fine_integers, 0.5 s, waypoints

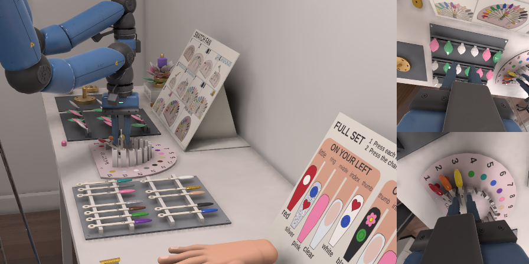R 411 94 35, 1 0 -100, 98 -18 1, 20. L 472 375 134, 1 0 -100, 0 -100 0, 31. Base. Camera 148 -1572 594, 26 92 -31, 96 -27 1
41134,9392,3472,24084,20091,56,1987,47210,37510,13420,31367,-4,83,3096,0,0,0

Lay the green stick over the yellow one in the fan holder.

40882,7960,9432,24538,19579,-28,1987,47211,37508,13418,31368,-4,83,3096,-5,17,1
